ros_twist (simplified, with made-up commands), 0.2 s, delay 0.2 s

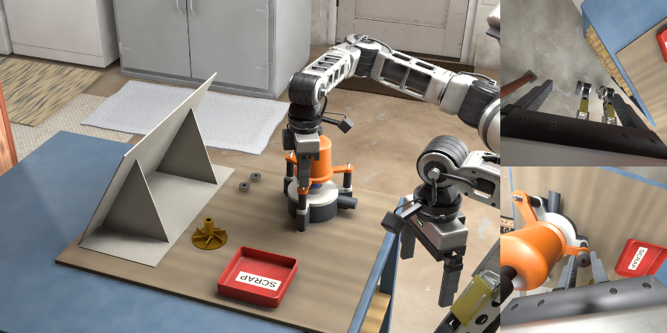R 463 -236 151, 0 0 -100, 22 98 0, 25. L 434 212 233, 0 0 -100, 0 -100 0, 110. Base. Camera 949 947 963, -25 -81 -52, -95 30 -1

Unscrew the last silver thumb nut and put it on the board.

right_twist: {linear: {x: -0.111, y: 0.078, z: -0.001}, angular: {x: 0.00, y: 0.00, z: -1.73}}
right_gripper: {position: 0.000}
left_twist: {linear: {x: 0.000, y: 0.000, z: 0.000}, angular: {x: 0.00, y: 0.00, z: 0.00}}
left_gripper: {position: 0.110}
cmd_vel: {linear: {x: 0.000, y: 0.000}, angular: {z: 0.00}}
